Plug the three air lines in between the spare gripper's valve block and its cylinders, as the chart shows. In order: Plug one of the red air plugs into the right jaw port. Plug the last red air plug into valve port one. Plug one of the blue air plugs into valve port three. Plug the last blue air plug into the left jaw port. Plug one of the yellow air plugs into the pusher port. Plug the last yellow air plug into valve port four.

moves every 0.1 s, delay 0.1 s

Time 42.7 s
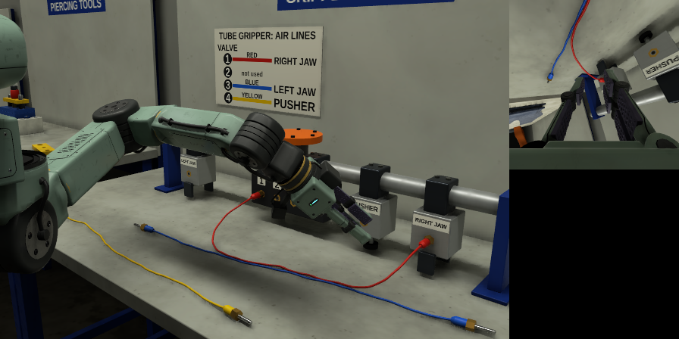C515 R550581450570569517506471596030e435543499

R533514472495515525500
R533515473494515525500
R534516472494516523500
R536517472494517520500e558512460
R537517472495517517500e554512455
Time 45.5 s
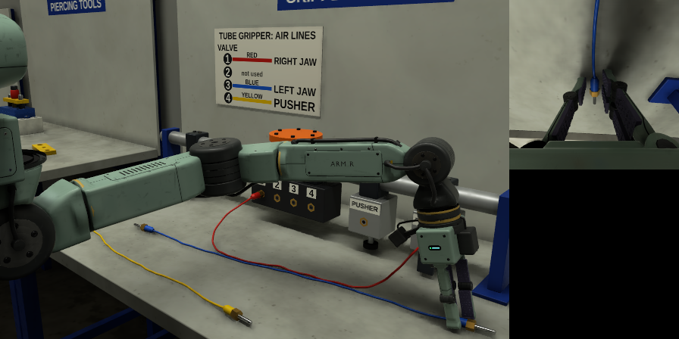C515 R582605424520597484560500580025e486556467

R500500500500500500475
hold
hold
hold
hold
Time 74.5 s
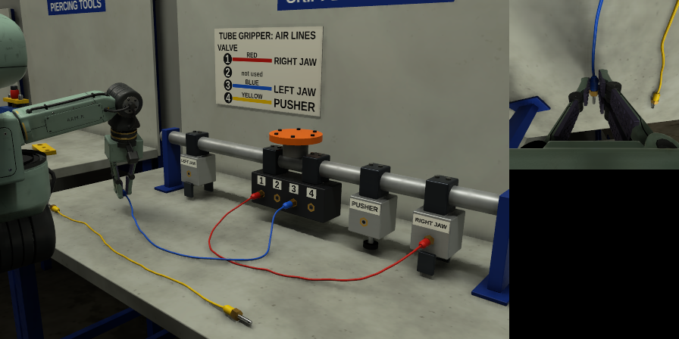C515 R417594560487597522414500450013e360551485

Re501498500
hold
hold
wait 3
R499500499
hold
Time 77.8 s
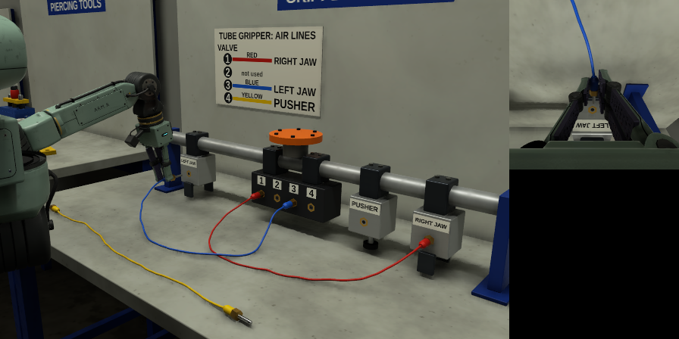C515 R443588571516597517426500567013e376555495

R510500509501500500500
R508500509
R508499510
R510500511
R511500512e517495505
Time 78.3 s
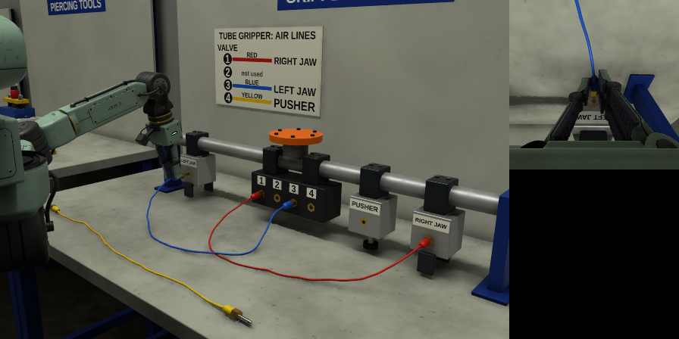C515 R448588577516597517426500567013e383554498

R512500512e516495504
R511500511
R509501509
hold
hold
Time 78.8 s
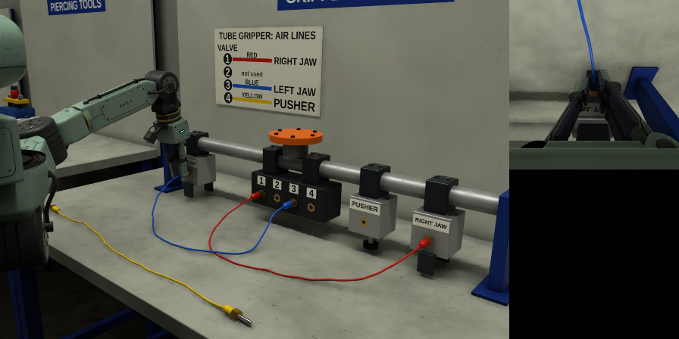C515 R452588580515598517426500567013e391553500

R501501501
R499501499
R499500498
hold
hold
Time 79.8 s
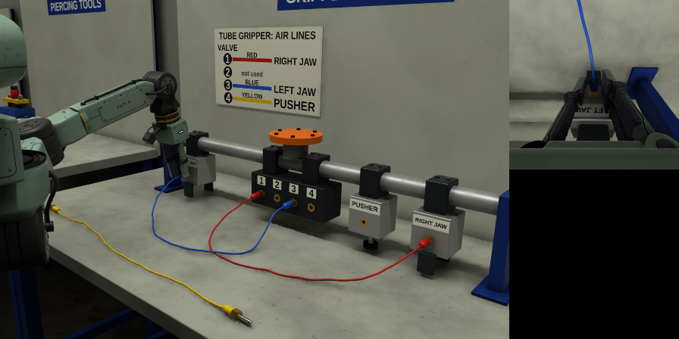C515 R451588580516597518426500567024e389553500

hold
R495492494
R490484487
R490478477501503500500
R495478468502507501506e475490489
R507482458507512502500e471492487
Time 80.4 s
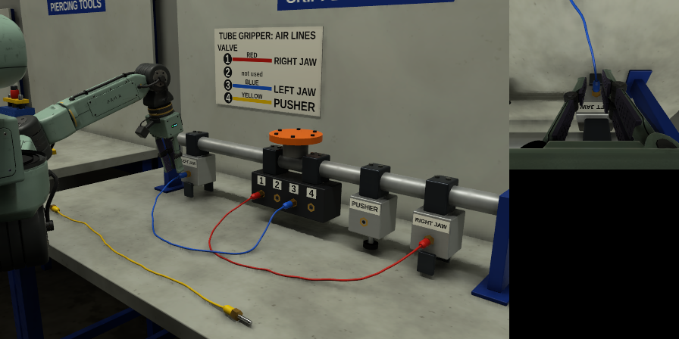C515 R448582573516597518427499569024e384552498

R517486451514517502500e466497484
R522491451520518502500e466501483
R521492455523516501500e469503483
R521493457525514500500e472502483
R520492459526513500500e475502484
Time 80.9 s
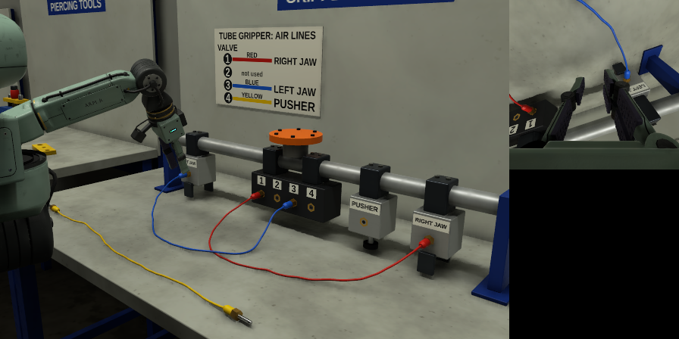C515 R457575550521588543448472581030e367550490

R520494459527513500500e480503486
R521496456525514501500e485502489
R524498450517516503500e494495494
R525501446508517506500e505488500
R525504445496517511500
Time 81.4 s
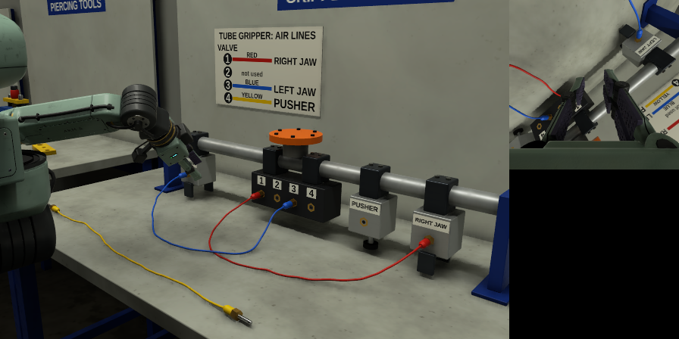C515 R468573527533566568469440574030e358550484

R525507443487518515500
R526509441483520516500
R526511440483521516500e537486518
R525512442483521515500e540489518
R525513443482521514500e543493518
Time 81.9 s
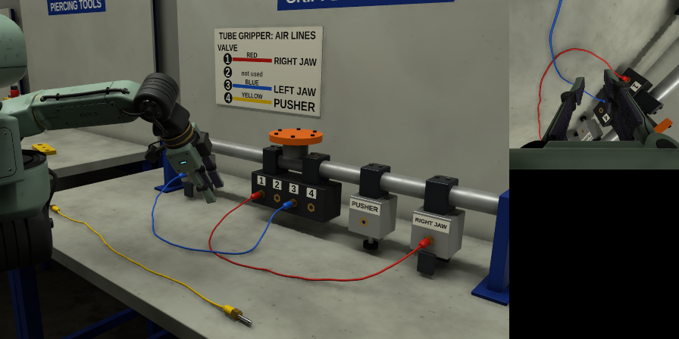C515 R480577497533585541510454588030e371542490

R524514444481521513500e544502519
R523514444480521511500e545508518
R524515442481522509500e545514518
R525517440482523507500e549518516
R525518442486522504500e547519513
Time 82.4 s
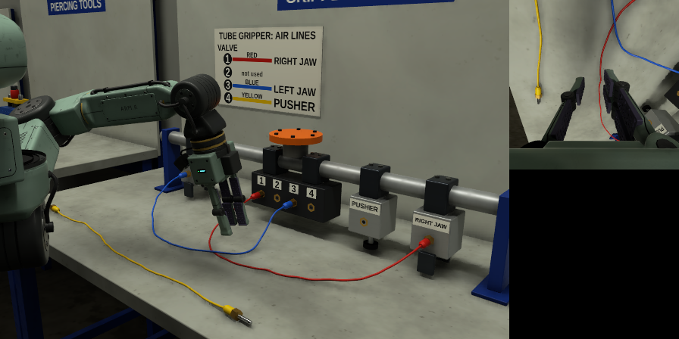C515 R492585467522598501550488586030e394542499

R523517447489520501500e543519509
R517513458493515499500e534512504
R513509470496511499500
R506504485
hold
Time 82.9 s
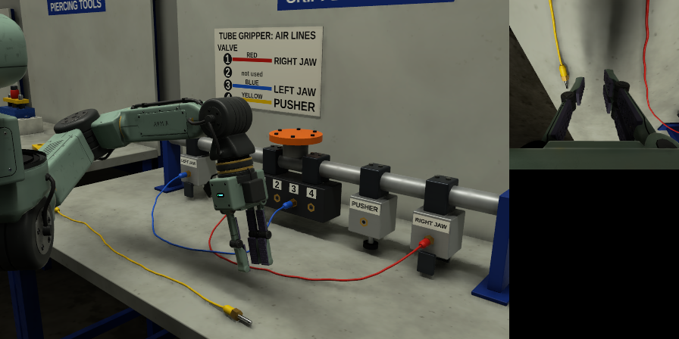C515 R501592446517597482572500569030e414549503

R500500500
hold
hold
hold
B495501500
B483503500
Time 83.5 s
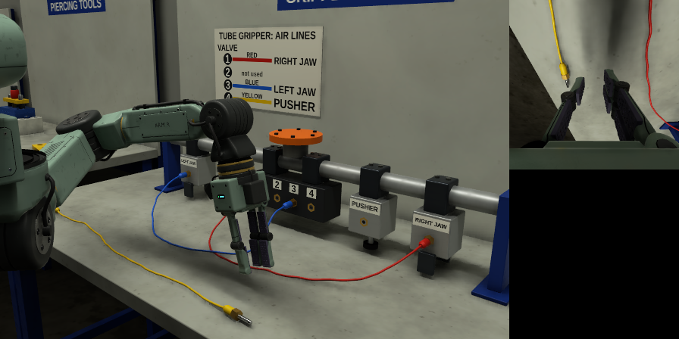C515 R501592445518597482572500569030e415550503

B469505500
B460507500
B464506500
B478504500
hold
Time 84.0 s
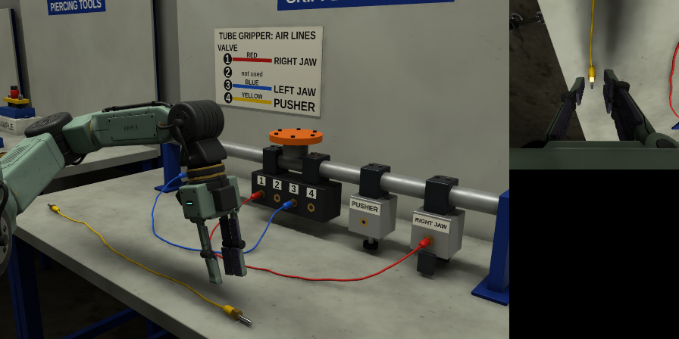C515 R489592435518597482572499569030e403550494

hold
hold
hold
hold
hold
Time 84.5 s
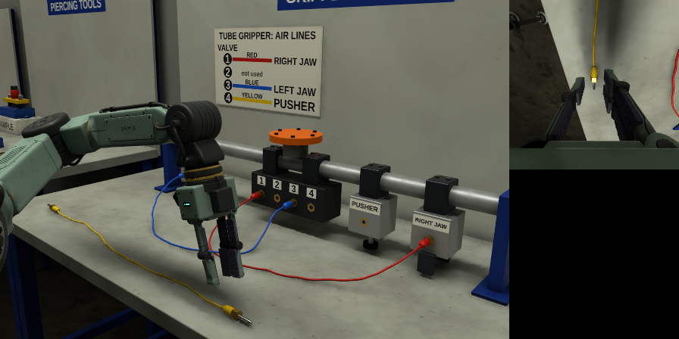C515 R489592435518597482572500569030e402550493

R502509498
R503518497
R504524496
R504524497499500500495
R503521496e503509501
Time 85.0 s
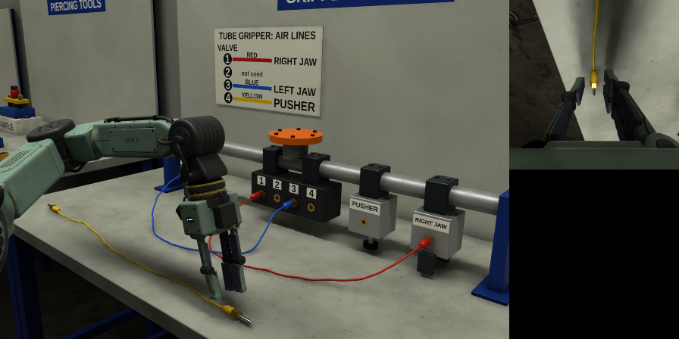C515 R490599434518597482572500569030e403552493

R502517497e501505501
R501510498
hold
R500501500500500500475
hold
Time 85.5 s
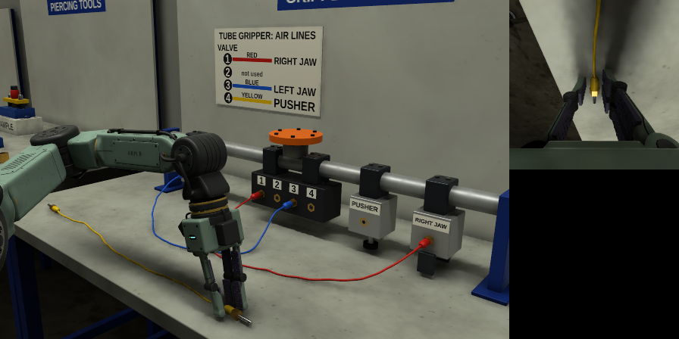C515 R491605433518597481572500569025e404555494

R500501500500500500500
hold
hold
hold
R500499500
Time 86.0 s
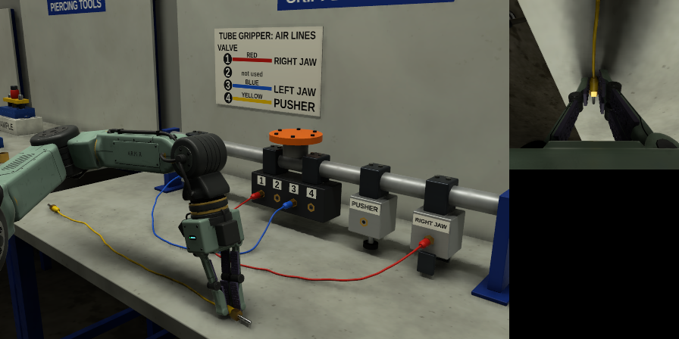C515 R491605433518597481572500569013e404555494

R501494501
R502487502
R503478502
R504474502
R504477503
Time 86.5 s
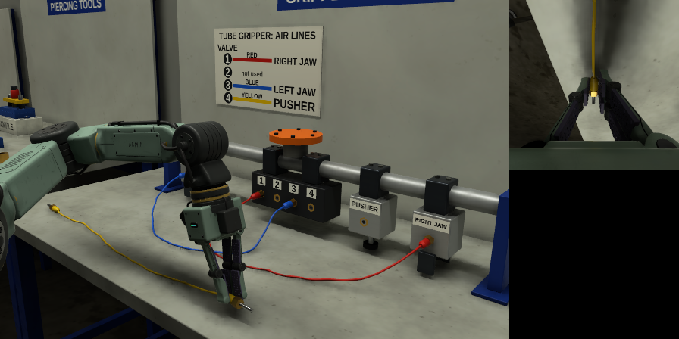C515 R492599434518597481572500569013e405554494

R503484502e502490498
R502491501
hold
hold
hold
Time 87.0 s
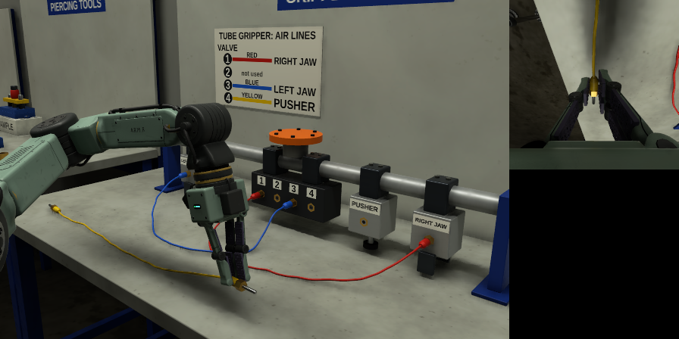C515 R493593435518597481572500569013e406550493

hold
hold
R501500501
hold
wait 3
R506494504500495501500
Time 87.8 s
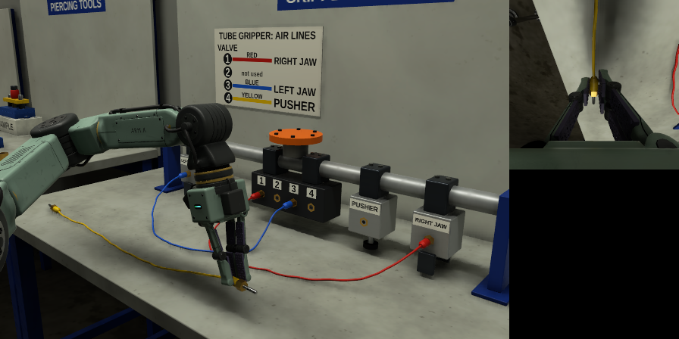C515 R493593435518597481572500569013e406550493

R513488509501490502500
R521483515501482503500
R527481519501476504500e517474492
R530482521501472504500e519472490
R531485521502471503500e520474489
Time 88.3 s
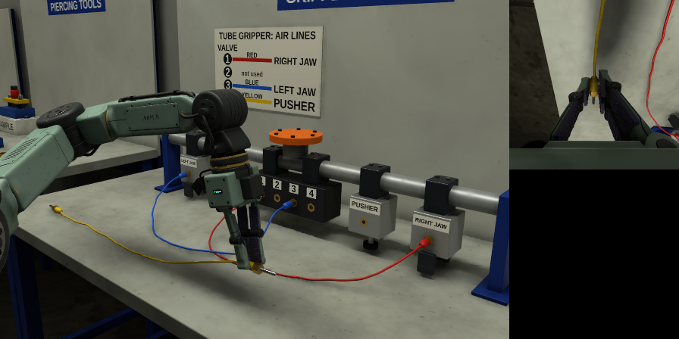C515 R501587440517598486554503584013e411543491

R530489521502471502500e520481490
R529492521502471501500e523496493
R528495520502470501500e523499494
R528498519502471500500e523496492
R528498520503471499500e524503494
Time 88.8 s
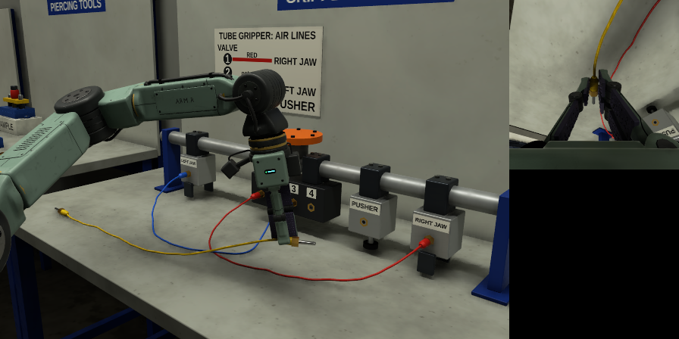C515 R516581451517599497505502600013e423536486

R527498520502471499500
R529499521502470498500
R528501521502471498500
R529503522502472497500
R529507524502475497500e521499489
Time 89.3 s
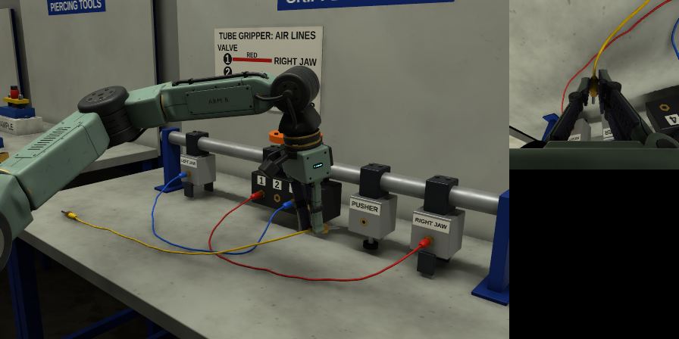C515 R531581462516598509454499589013e435535482

R528511523502480497500e519502490
R525513522502484497500e518505492
R520515519502490497500e514507495
R515514516501494498500
R508509509
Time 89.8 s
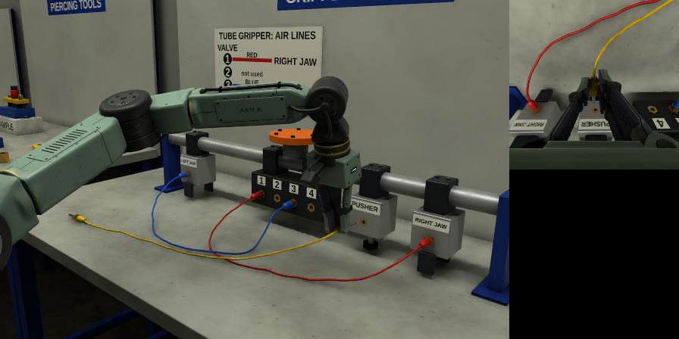C515 R544586473516597517427500569013e446537477

R503504503
hold
hold
R500500500
R502500503
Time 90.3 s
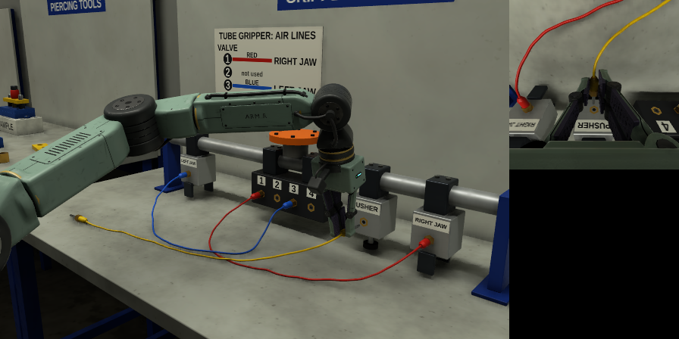C515 R546588475516597518426500567013e447539477

R506500507500499500500
R509500510
R509500510
R508500509501500499500
R508500509
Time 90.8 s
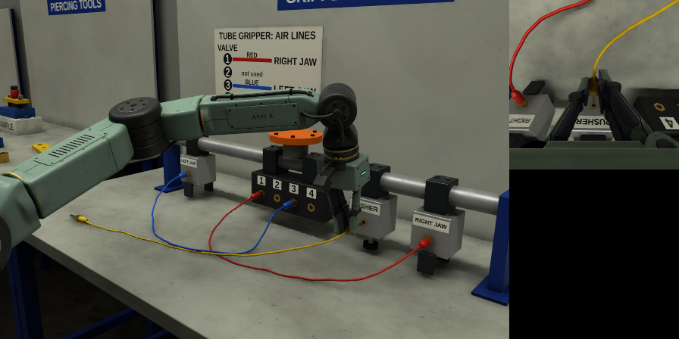C515 R549588479516597518425500566013e450540475

R509500510
R511501511
R511501512
R511501512
R511501512
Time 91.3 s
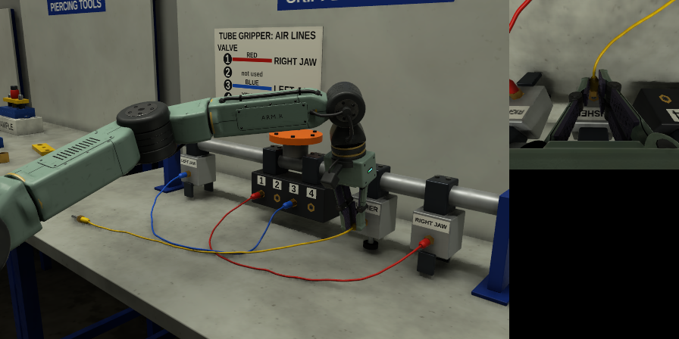C515 R553588483515597518425500566013e454542473

hold
hold
hold
hold
R502501503
R500501500
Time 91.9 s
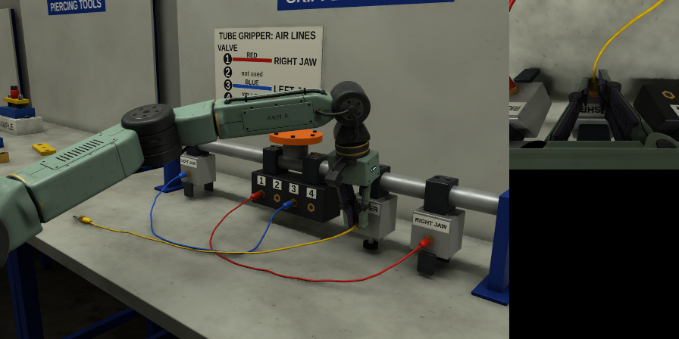C515 R554588485515597517425500566013e456542471

hold
R500501500
hold
hold
R500501500500500500514
R500501500500500500511
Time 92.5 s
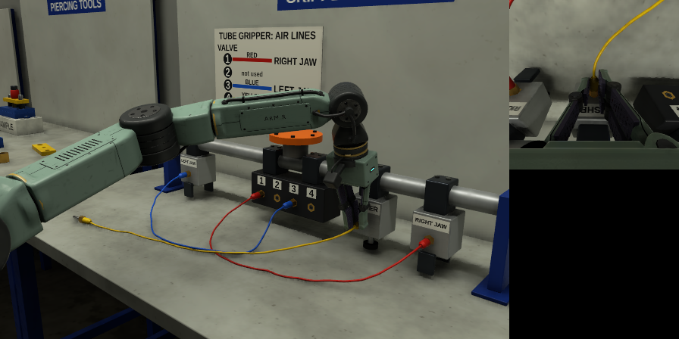C515 R554588485517597518425500566013e455542472

hold
hold
hold
hold
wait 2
R495492495e496492501
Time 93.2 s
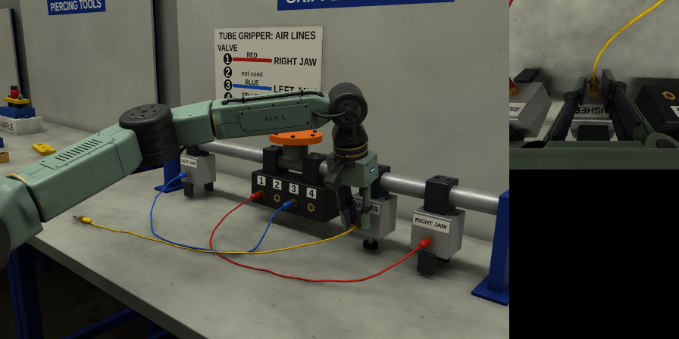C515 R554589485517597518425500566024e455542472

R489485490e490486503
R480479488500498500500e483483506
R472479492499495500506
R460483503499490496500
R451487514501485491500e442498530
